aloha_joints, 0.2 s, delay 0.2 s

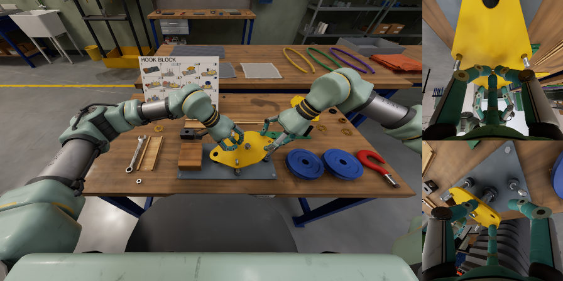R joints 79 59 -71 117 -111 98 -2, 438 -219 960, 5 37 -93, -86 -45 -22, 60, tips 0 -38 147, 34 19 147, -33 19 147. L joints 77 21 -77 111 -121 76 95, 439 -94 949, 3 -60 -80, 88 40 -26, 8, tips 0 13 146, 10 -6 145, -10 -5 145. Torso joints 336. Base. Head 0 50. Camera 103 -1 1366, 64 0 -77, 0 -100 0
[1.349, 0.364, -1.351, 1.930, -2.108, 1.335, 1.658, 0.05, 0.000, 0.013, 0.146, 0.010, -0.006, 0.145, -0.010, -0.005, 0.145, 1.377, 1.036, -1.236, 2.046, -1.943, 1.709, -0.041, 0.42, 0.000, -0.038, 0.147, 0.034, 0.019, 0.147, -0.033, 0.019, 0.147, 0.336, 0.000, 0.000, 0.000, 0.002, 0.871]

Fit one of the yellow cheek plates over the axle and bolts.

[1.226, 0.372, -1.290, 1.927, -2.109, 1.198, 1.644, 0.09, 0.000, 0.015, 0.147, 0.013, -0.008, 0.147, -0.012, -0.007, 0.147, 1.377, 1.035, -1.237, 2.046, -1.944, 1.709, -0.041, 0.43, 0.000, -0.039, 0.147, 0.034, 0.020, 0.147, -0.033, 0.020, 0.146, 0.336, 0.000, 0.000, 0.000, 0.001, 0.871]
